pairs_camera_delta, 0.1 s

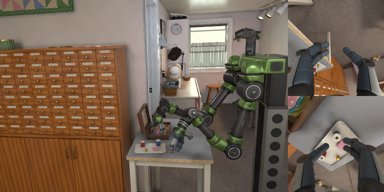R 104 277 1791, 4 97 23, 71 14 -69, 36, tips 0 -27 145, 12 26 147, -12 26 147. L 183 320 1416, -21 94 27, -63 8 -77, 35, tips 0 27 145, 12 -25 146, -12 -25 147. Base. Camera 1595, -4 -97 -23

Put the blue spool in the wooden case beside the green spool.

R: position x=+0 y=+10 z=+3 grip=+2 thumb thumb_x=+0 thumb_y=-2 thumb_z=+0 index index_x=+0 index_y=+2 index_z=+0 middle middle_x=+0 middle_y=+2 middle_z=+0 | L: position x=+0 y=+0 z=+0 grip=+1 thumb thumb_x=+0 thumb_y=+0 thumb_z=+0 index index_x=+0 index_y=+0 index_z=+0 middle middle_x=+0 middle_y=+0 middle_z=+0 | base forward=+0 left=+0 turn_left=+0.0
